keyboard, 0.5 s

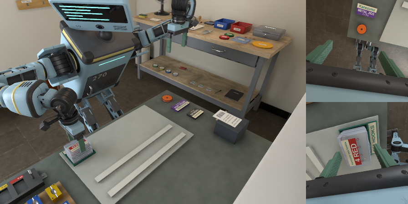R -292 611 576, 1 100 1, -72 0 69, 77. L 129 370 1025, 0 100 0, -69 0 -72, 110. Base. Camera 687, 1 57 82, 100 -2 0

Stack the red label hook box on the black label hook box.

R> a17 r83 w15 z23
